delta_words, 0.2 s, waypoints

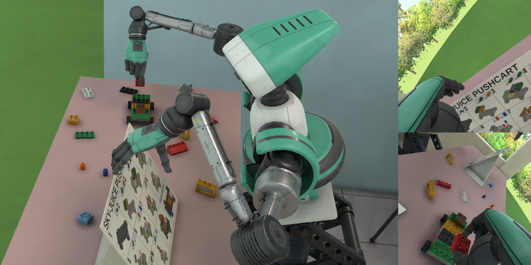R -113 1125 1943, 0 100 0, 6 0 -100, 15, tips 15 26 124, 15 68 125, 7 45 62, -10 42 56, -22 42 51. L -57 929 1197, 0 100 0, 100 0 -4, 96, tips 15 12 123, 21 -106 124, 4 -106 125, -12 -107 122, -28 -104 102. Base. Camera 1251, 5 57 82, 100 -8 0

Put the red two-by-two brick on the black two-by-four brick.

R right 5 down 8 away 3 cw 1 close 15t501513497i502488497m500500500r500500500l501499501 L right 0 B500500500
